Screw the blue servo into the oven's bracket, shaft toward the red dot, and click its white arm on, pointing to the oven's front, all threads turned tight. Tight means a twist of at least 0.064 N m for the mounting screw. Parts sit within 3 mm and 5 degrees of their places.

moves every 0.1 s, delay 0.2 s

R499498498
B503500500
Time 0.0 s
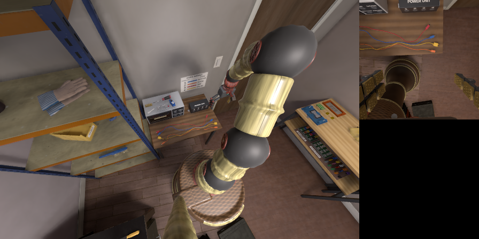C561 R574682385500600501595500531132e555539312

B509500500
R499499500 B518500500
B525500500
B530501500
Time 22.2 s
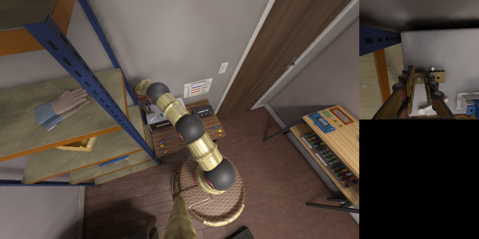C561 R424741408501600497595500532017e477608343

hold
hold
R502499499500501500497
hold
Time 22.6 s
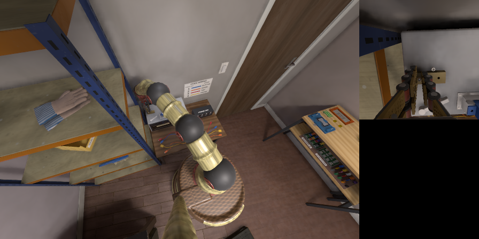C561 R424741407501600497595500532008e477608343

R501499498500500500500
hold
hold
R502499499
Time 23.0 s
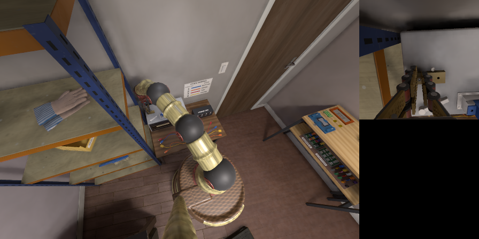C561 R424741407501600497595500531007e477608343

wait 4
R502500499
hold
hold
R502494499
R502487499
R501474499
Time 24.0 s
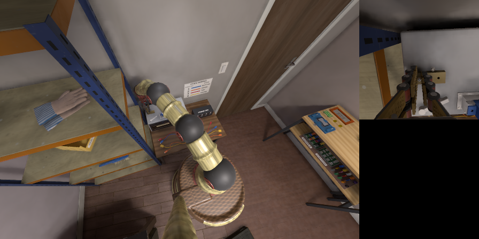C561 R424741407501600497595500531007e477608343

R503465498500498500500
R511462495500488497500
R522467491499476493500
R532480487498464490500
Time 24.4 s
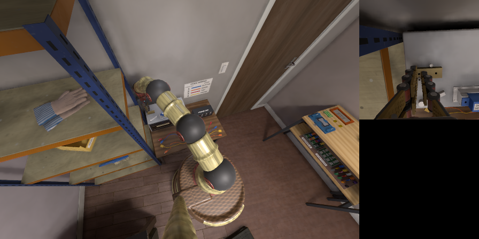C561 R425730407502600497594499534007e479598340

R538491486496457489500
R540499485493454487500
R539501485492455487500
R531511487492464489500
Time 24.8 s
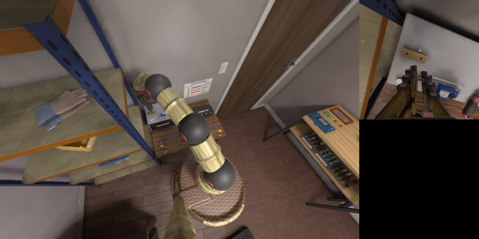C561 R438724402517599499563490577007e480590338

R522520491494476493500
R512522495497488496500
R505516498499496498500
R501506499
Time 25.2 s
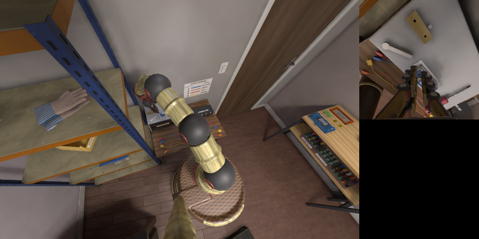C561 R449730398530596500521493598007e479593338

hold
hold
hold
hold
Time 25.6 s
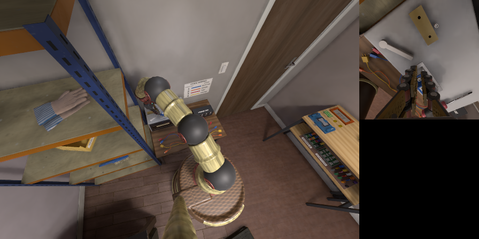C561 R450733398531595501519493598007e478595338

hold
R506501499
R510502498
R509502497499500500500
